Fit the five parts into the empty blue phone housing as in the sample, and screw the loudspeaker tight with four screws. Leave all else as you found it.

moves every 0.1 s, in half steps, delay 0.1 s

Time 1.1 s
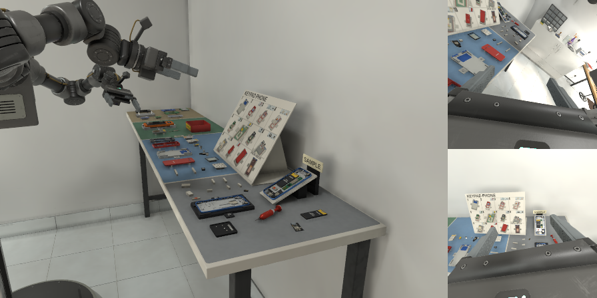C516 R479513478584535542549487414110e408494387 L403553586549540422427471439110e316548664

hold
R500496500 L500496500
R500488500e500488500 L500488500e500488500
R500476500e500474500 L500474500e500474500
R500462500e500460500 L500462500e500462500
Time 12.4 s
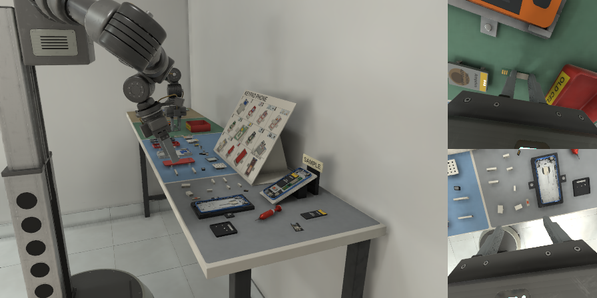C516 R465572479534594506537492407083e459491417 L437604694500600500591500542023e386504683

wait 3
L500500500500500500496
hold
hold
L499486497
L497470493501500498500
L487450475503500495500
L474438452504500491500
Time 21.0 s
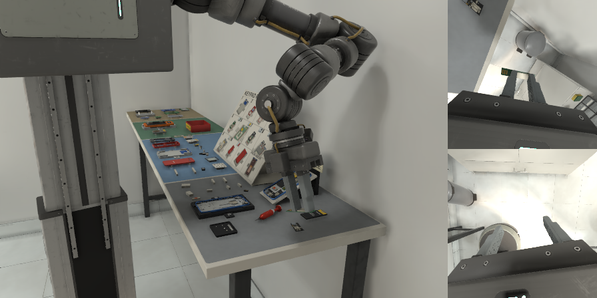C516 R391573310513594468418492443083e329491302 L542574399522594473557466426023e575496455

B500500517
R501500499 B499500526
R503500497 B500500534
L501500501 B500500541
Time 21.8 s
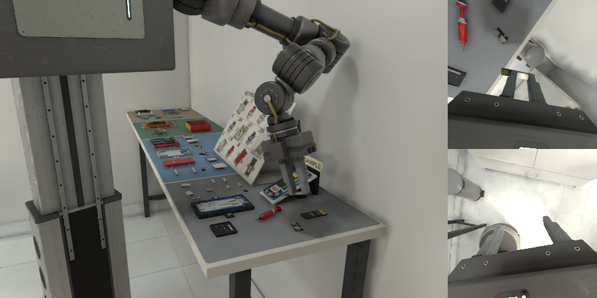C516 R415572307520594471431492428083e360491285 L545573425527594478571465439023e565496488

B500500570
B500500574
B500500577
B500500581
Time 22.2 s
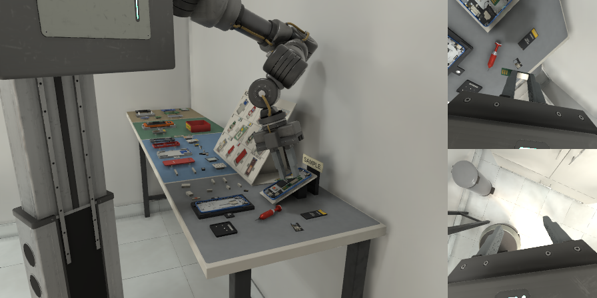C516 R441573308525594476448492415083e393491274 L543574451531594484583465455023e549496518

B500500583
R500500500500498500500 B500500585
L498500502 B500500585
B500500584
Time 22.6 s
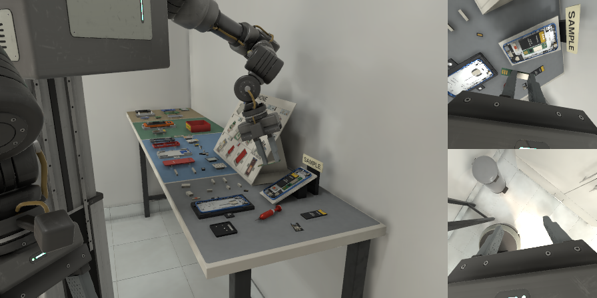C516 R470573316530594483471492404083e431491272 L534574480534594492591465477023e522496547

R500498500 B500500585
B500500583
B500500579
B500500575
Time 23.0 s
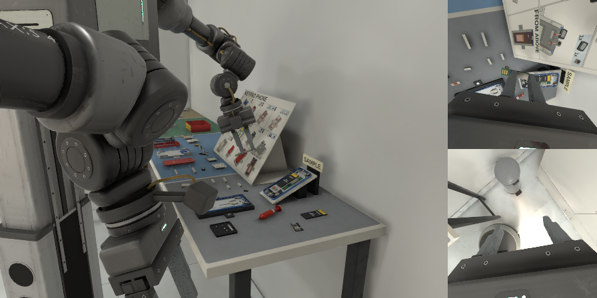C516 R496572331534594491496492400083e469491279 L517574506535594501594465500023e490496568

L500500498 B500500572
R498500500 B500500567
B500500562
B500500555
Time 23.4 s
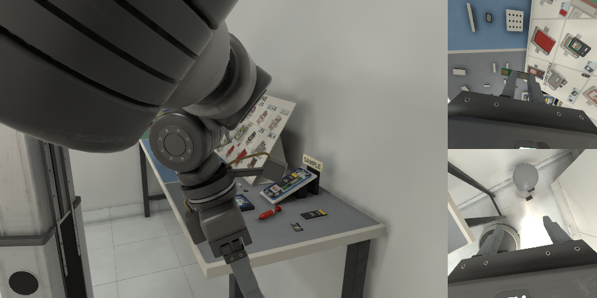C516 R515572349535594499517492402083e499491291 L499574524534594508592465520023e461496578

B500500549
B500500543
L501498498 B500500536
R499500497500502500500 B500500528
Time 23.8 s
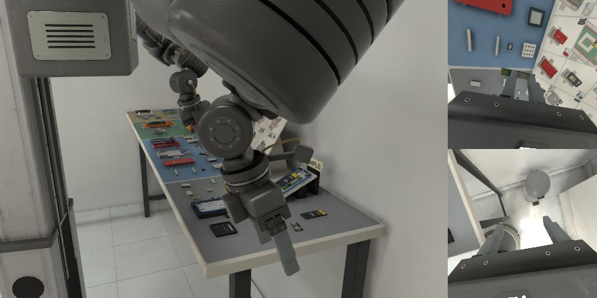C516 R525572363535594503531492405083e516491302 L485574534532594513588465533023e441496582

B500500520
B500500512
R498500499 L503500499
hold
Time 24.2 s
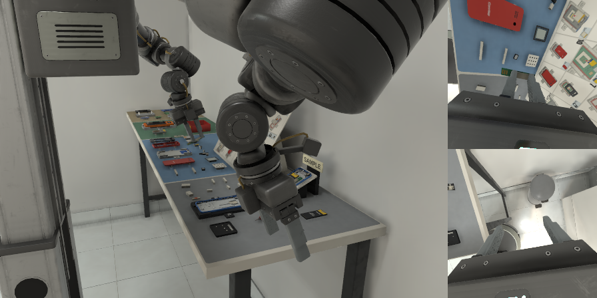C516 R529572368534594505535492407083e522491307 L479574537532594515586465537023e434496583

L501500498
hold
R500500500
hold
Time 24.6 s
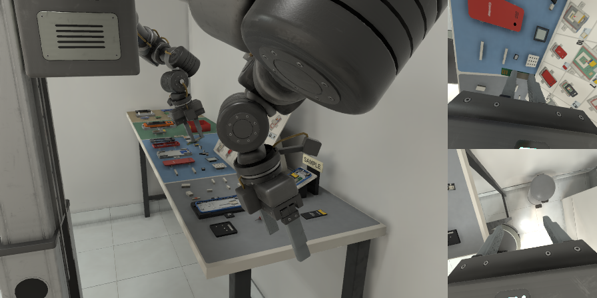C516 R528572368534594505535492407083e521491307 L479574536532594515586465537023e435496582

hold
L505504484499500502500e530504493
L512510465498500503500e570508482
L525518436498502508500e631510463
L534524413495502511500e670500437
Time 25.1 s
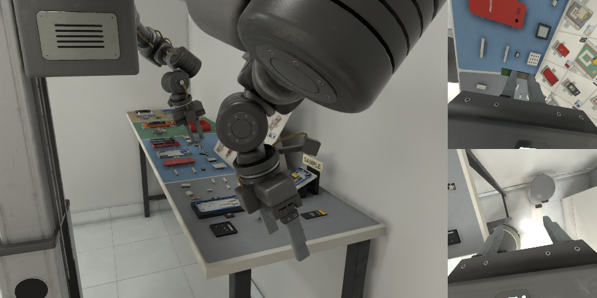C516 R528572368535594505535492407083e521491306 L481575532531594513586467538023e447498579

L544528393495502516500e696490409
L546530383494502517500e691476387
L546532376494502517500e673468374
L544532375494504517500e646464369
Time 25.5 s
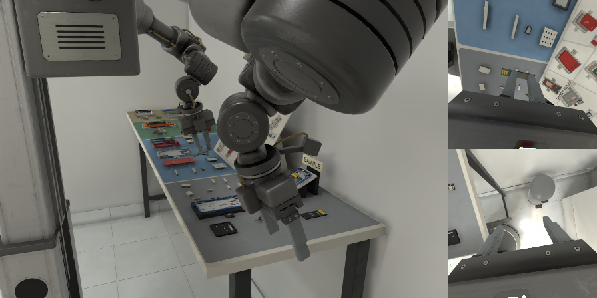C516 R529573368534594505535492407083e521491307 L489581511521597510590477537023e484494559

L545532373492504516500e608484374
L546532376492504516500e571508388
L544532375492502516500e549526394
L543532376492504516500e538528396
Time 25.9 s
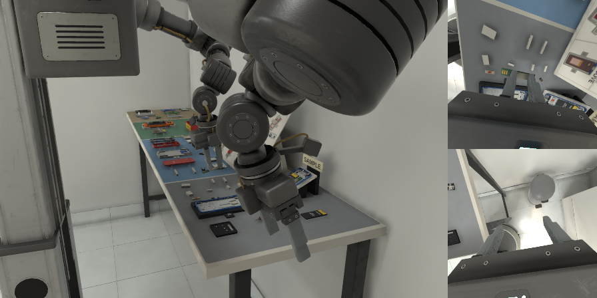C516 R528572368534594505535492407083e521491306 L498587486510599505593489536023e501494535

L542534382492504514500e529528403
L538534399494502510500
L526532431496500507500
L513530463
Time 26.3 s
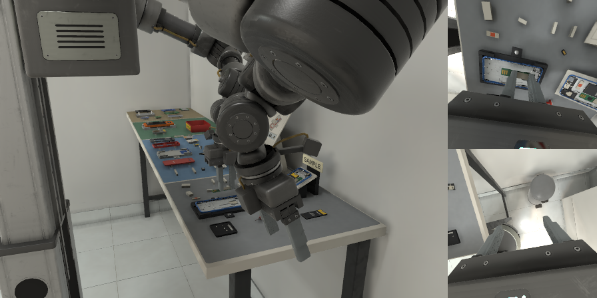C516 R528573367534594505535492407083e521491306 L506594464501600501594499535023e505499518

L502520489497500501500
L500508500
hold
hold
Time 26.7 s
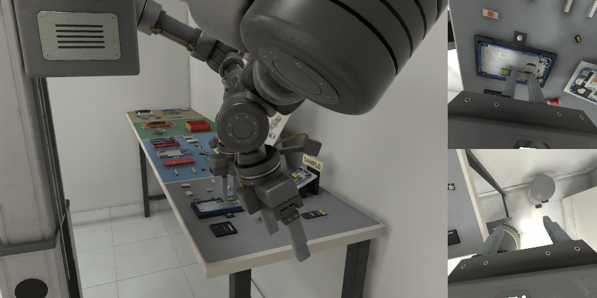C516 R528572368534594505535492407083e521491306 L507597462500600500594500535023e505501517

hold
hold
hold
hold
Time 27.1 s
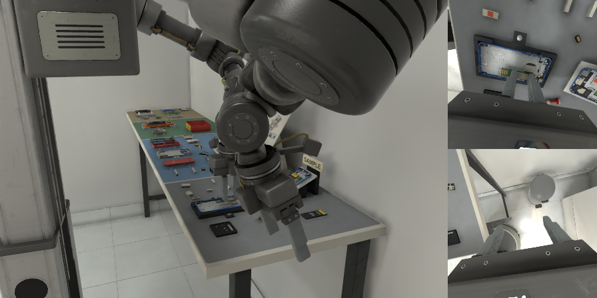C516 R528573368534594505535492407083e521491306 L507597462500600500594500535023e505501517

hold
L498506499
L499512497
L499516497
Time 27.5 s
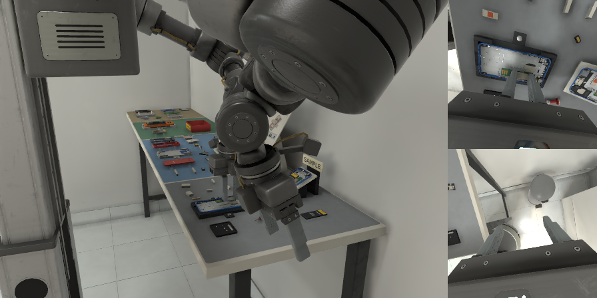C516 R528572368534594505535492407083e521491306 L507598462500600500594500535023e504502516

L499514497
L499510497
L500506500
L500504500
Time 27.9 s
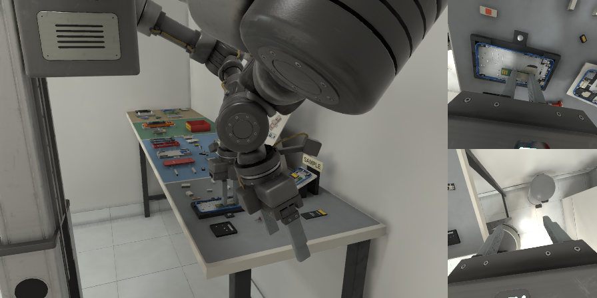C516 R528572368534594505535492407083e521491306 L507601461500600500594500535023e504503516

L500504500
L500504500
L500504500
hold
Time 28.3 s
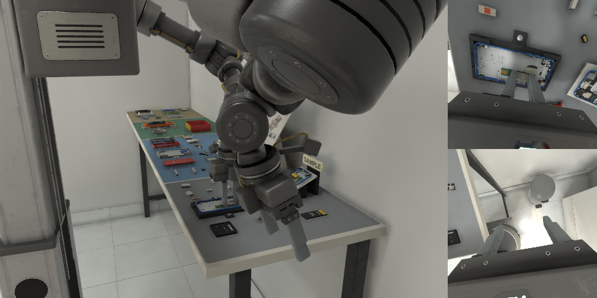C516 R528572368534594505535492407083e521491306 L507601461500600500594500535023e504504516

L500506500
hold
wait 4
L500506500500500500510
L500506500500500500505
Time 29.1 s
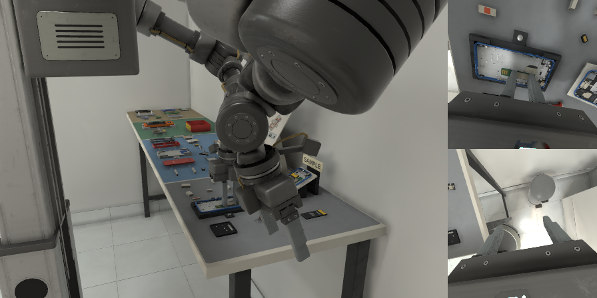C516 R528572368534594505535492407083e521491306 L507601461500600500594500535025e504504515

hold
hold
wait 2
L499500502
L499492502
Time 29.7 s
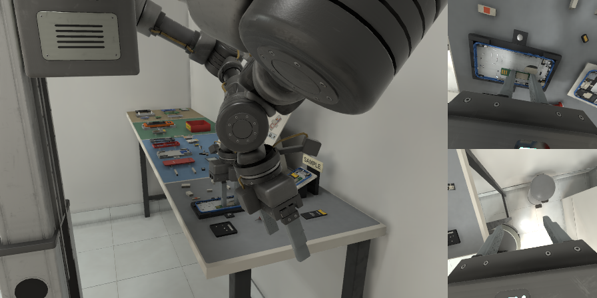C516 R528572368534594505535492407083e521491306 L507601461500600500594500535028e504504516

L500484500
L500478500
L500482500
hold
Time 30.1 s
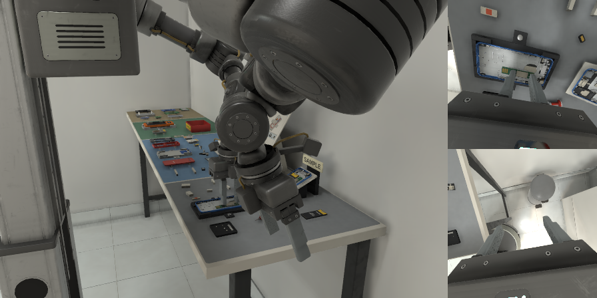C516 R528572368534594505535492407083e521491306 L507598461500600500594500535028e504502516

hold
hold
hold
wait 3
L493494503498512499500
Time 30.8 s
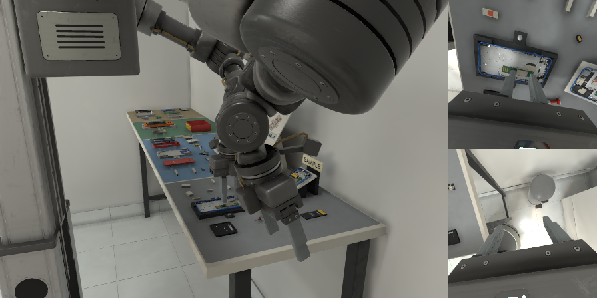C516 R528572368534594505535492407083e521491306 L507598461500600500594500535028e504502516

L485490509497526501497
L470490519500552500500
L456494527500574500497e504480517
L445498532500594500500
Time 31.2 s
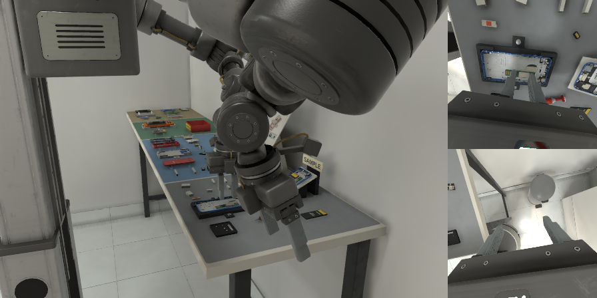C516 R528572368534594505535492407083e521491306 L503596464500600499599500511023e505499519

L442498537500604500497
L437500539502610501500
L439500538502610501500e501486517
L441502534500602500500e495496520
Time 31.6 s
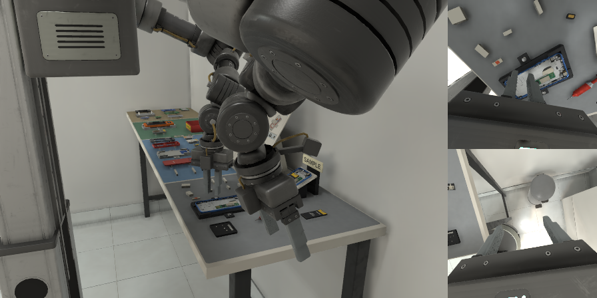C516 R528572368534594505535492407083e521491306 L491596471500600500582500443020e505497524

L448502531500590500497e482514529
L462506524500568500500e479522527
L476512513500544500500
L489510507500520500500
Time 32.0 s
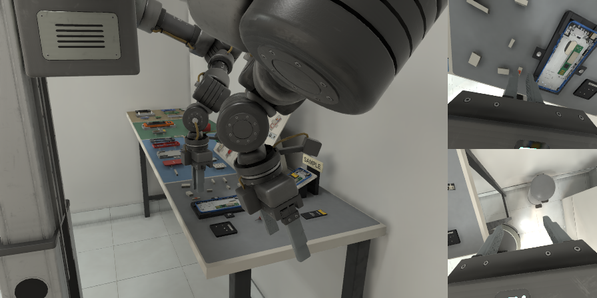C516 R528572368534594505535492407083e521491306 L482597476500600500540500408017e502499528

hold
hold
hold
L500500500500500500500
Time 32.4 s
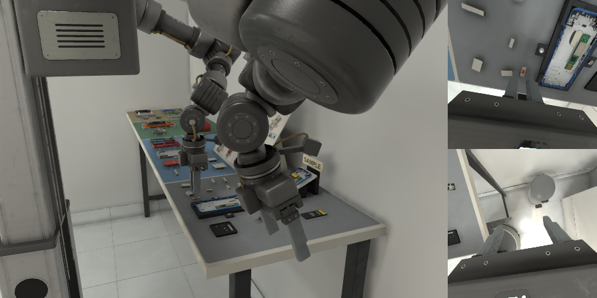C516 R528573368534594505535492407083e521491306 L481598477500600500535500406017e501500528

hold
hold
hold
L500512500
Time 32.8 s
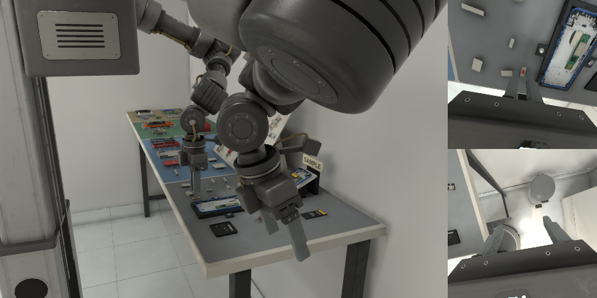C516 R528572368534594505535492407083e521491306 L481598477500600500535500406017e501500528

L501524498
L500530500
L500526500e486524503
L500518500e486522503
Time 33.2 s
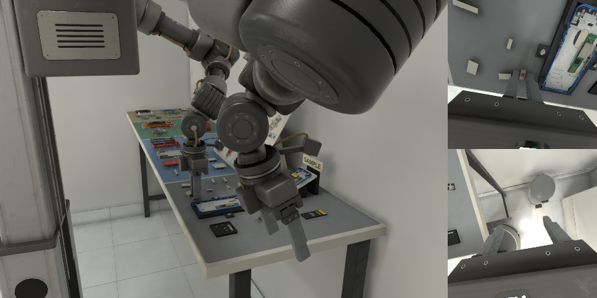C516 R528572368534594505535492407083e521491306 L482603477500600500535500406017e499503529

hold
hold
hold
L500500500500500500497
hold
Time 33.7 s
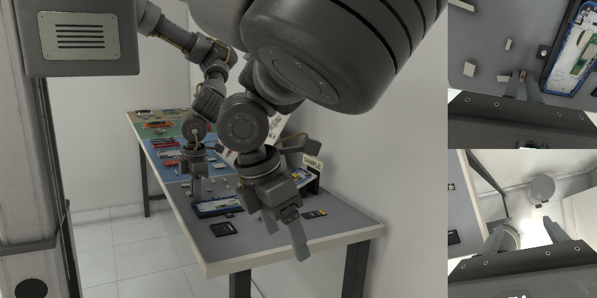C516 R528572368534594505535492407083e521491306 L482604476500600500535500406017e498505529

hold
L499500502500500500497
hold
L500500500500500500497
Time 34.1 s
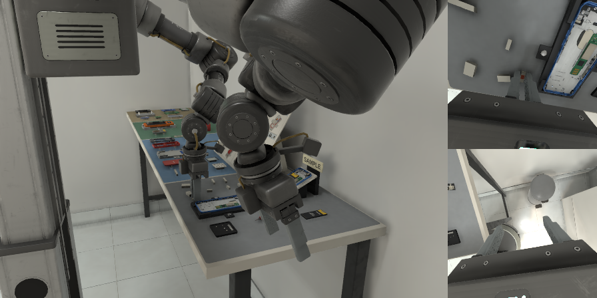C516 R528572368534594505535492407083e521491306 L482604477500600500535500406011e498505529

hold
hold
hold
L498500499500500500497
hold
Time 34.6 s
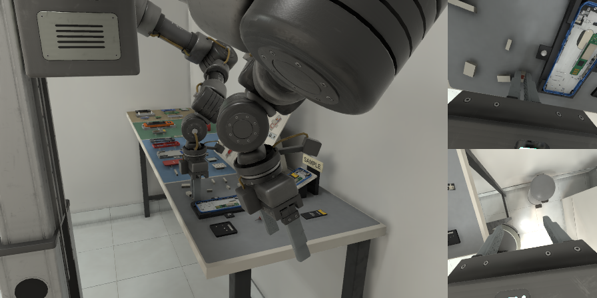C516 R528572368534594505535492407083e521491306 L482604477500600500535500406008e498505529

hold
L499500502
L499498502
L500486500
L501472498500496500500
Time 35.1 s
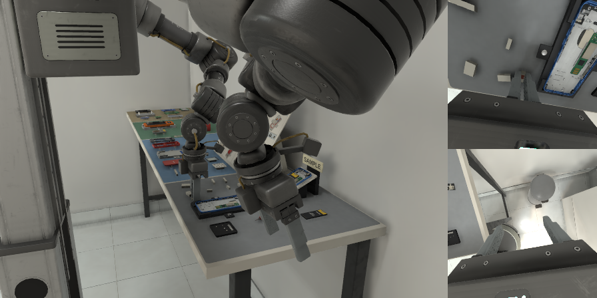C516 R528572368534594505535492407083e521491306 L481603477500600500535500406008e499505529

L504454493500478500500
L510446487500456500500
L516458477500430500500
L521480470500410500500
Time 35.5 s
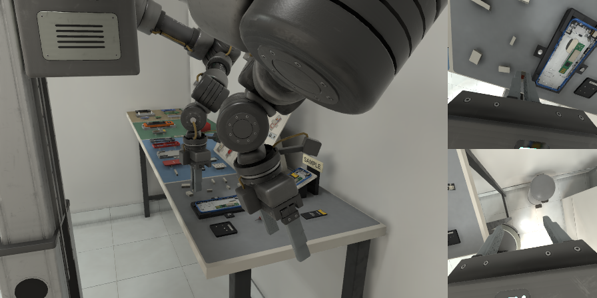C516 R528572368534594505535492407083e521491306 L483594474500600500558500419008e502500528

L521496466500398500500e508508472
L521500466500396500500
L522500469500396500500
L522502469500396500500e510498469
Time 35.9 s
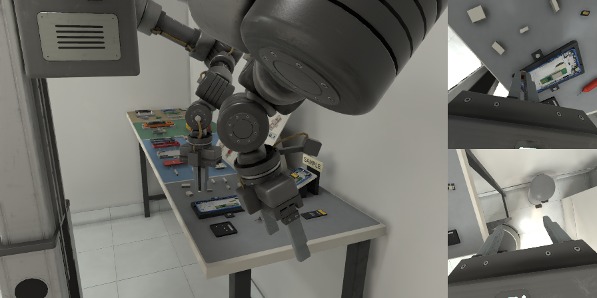C516 R528572368534594505535492407083e521491307 L488593468500600500597500476008e502502523

L519506472500406500500e513492468
L517512475500420500500
L510522483500446500500
L505526491500472500500
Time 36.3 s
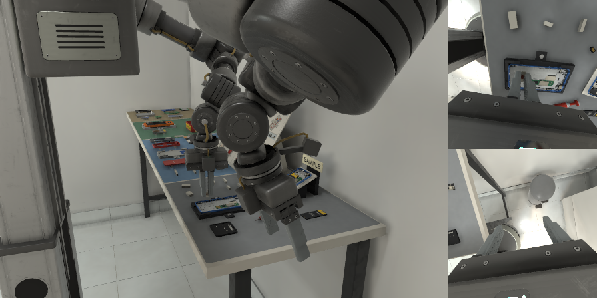C516 R528573368534594505535492407083e521491306 L491596463500600500595500530008e503503518

L501518498500490500500
L500508500
hold
hold
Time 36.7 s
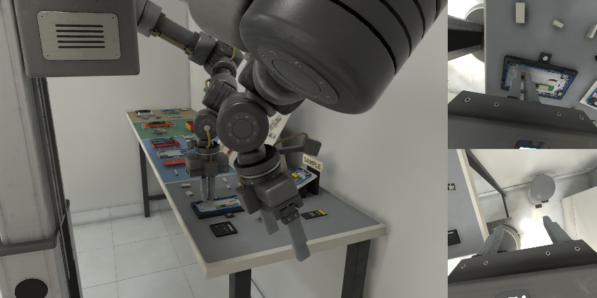C516 R528572368534594505535492407083e521491306 L491598462499600500594501534008e503505517

hold
hold
hold
L499508502
L499514502498498499500
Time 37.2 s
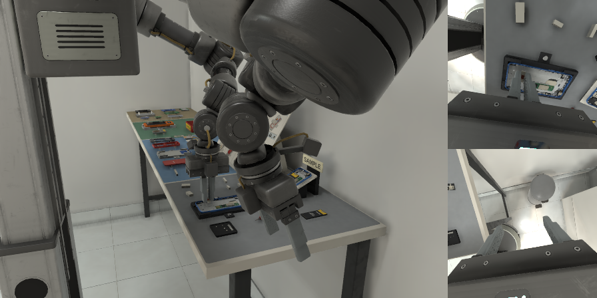C516 R528572368534594505535492407083e521491306 L491599462500600500594500534008e502505517

L499514502
L500508500
L500506500
hold
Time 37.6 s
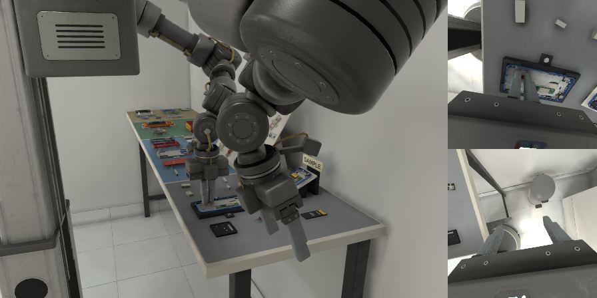C516 R528572368534594505535492407083e521491306 L491601463500600499594500535008e501507518

L500504500
hold
L498504499
hold
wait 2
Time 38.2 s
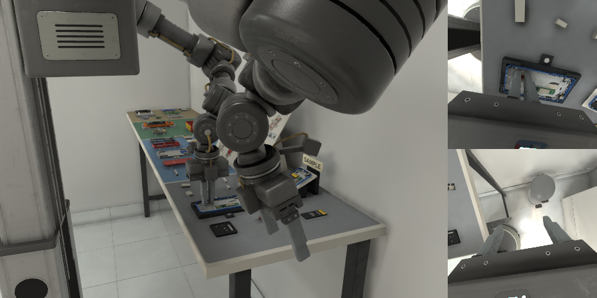C516 R528572368534594505535492407083e521491306 L491601463500600500594500535008e501507518

hold
hold
hold
L498504499500500500507
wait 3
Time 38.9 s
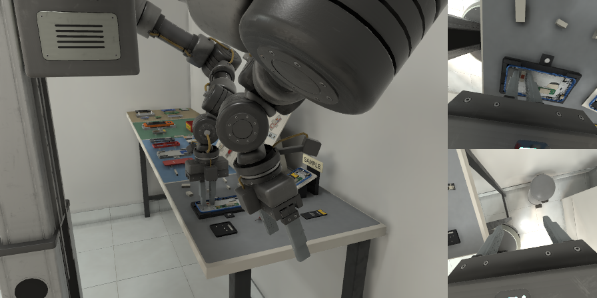C516 R528572368534594505535492407083e521491306 L491601462500600500594500535015e501507518

L500498500
L500492500
L500484500
L500480500
L500482500
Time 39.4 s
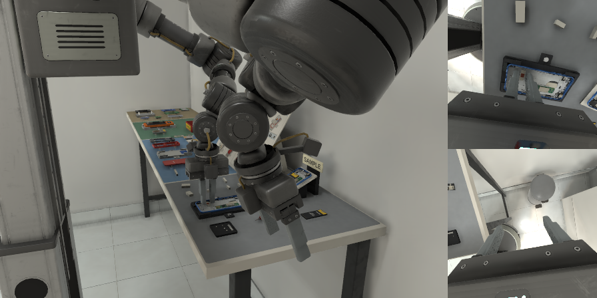C516 R528572368534594505535492407083e521491306 L491599462500600500594500535015e502506518

hold
hold
hold
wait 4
R505504515497494501500e522498521 L498492511
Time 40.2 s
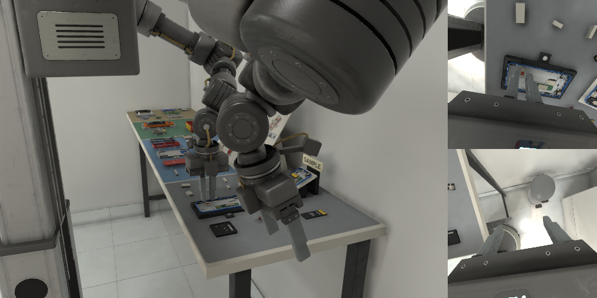C516 R528572368534594505535492407083e521491306 L491598462500600500594500535015e502505518

R513508532493484503500e543496545 L494482525502500497500
R526516561490470505500e568490577 L491474553504500493500
R536522583485458509500e582486604 L489472580505500491500
R545528603482448510500e580492622 L487468605506500487500
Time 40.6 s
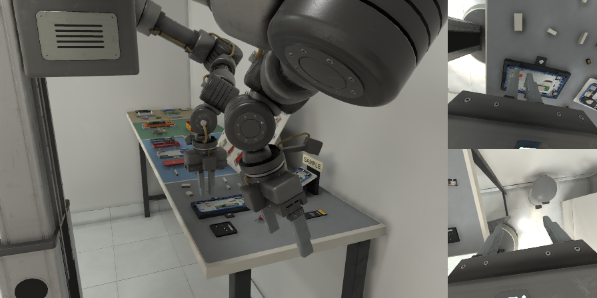C516 R532575375531595505548489413083e533490320 L490594469503600502594497535015e502501525

R550530613479442511500 L485464617507500485500
R552532618481440512500 L481462622507500485500e468460595
R550532617483438513500 L479462623507500485500e456458602
R550532617485438512500 L480462621507500485500
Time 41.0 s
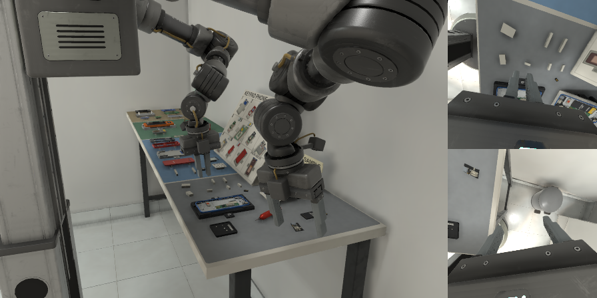C516 R542581397522598503578484440083e544491344 L487587492513599505593486534015e496494544

R550532617487436513500 L481462622509500485500
R552532618490436513500 L481464622509500485500
R553532619490436513500 L480464624508500484500
R552532618491436511500 L480466612506500487500
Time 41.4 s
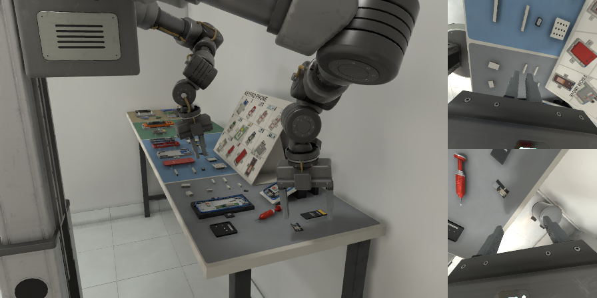C516 R552588421512599502597489480083e547493368 L483580516523597511591475533015e477487568

R550530617493436512500 L483470600506500487500
R546530608495440511500 L488478573506500490500
R544528593498448511500 L492484547504500493500
R533526565499462506500 L499490521
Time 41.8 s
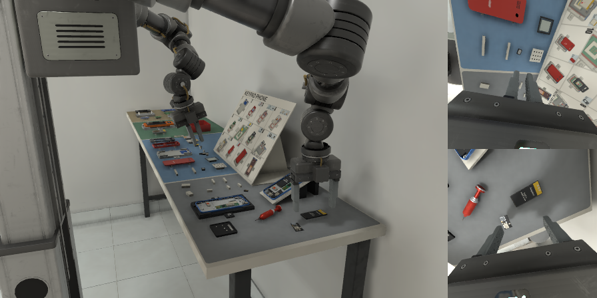C516 R561594444503600500598497522083e543494396 L480574534531594514589466532015e452482583

R524522538500478504500
R512514515499490502500
hold
hold
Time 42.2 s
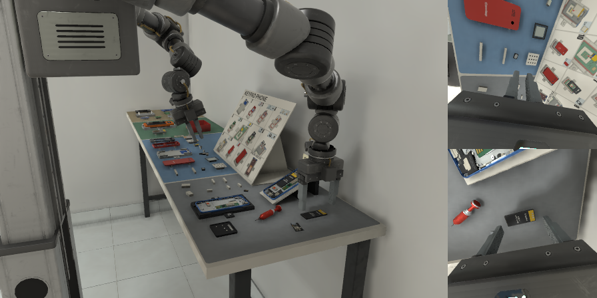C516 R565597451499600500593501536083e539495407 L480574535531594514588466532015e449481584

hold
R500500500 L500500500
hold
hold
hold
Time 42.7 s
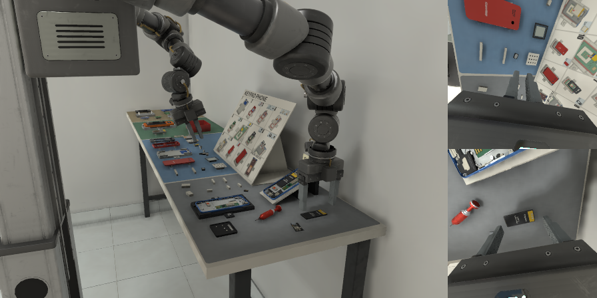C516 R565598451500600500593500536083e539495407 L480574536531594514588466532015e449482584

R494512501
R489524503500498500500
R489530503
R493528503
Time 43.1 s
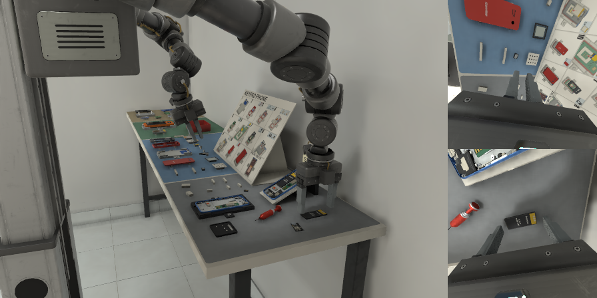C516 R564601451500600500593500537083e537498409 L480574535531594514588466532015e449482584

R497518501
R497508501
hold
hold
